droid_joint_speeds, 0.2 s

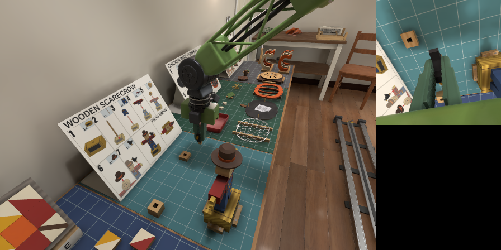R joints 12 47 82 0 50 -102, 967 -184 129, 1 0 -100, -100 -1 -1, 11. Torso joints 653. Camera 739 304 555, 40 -72 -56, -89 -46 -5

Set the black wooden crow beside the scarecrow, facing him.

[-0.02, -0.34, 0.46, 0.00, -0.12, 0.02, 1.00, 0.000]
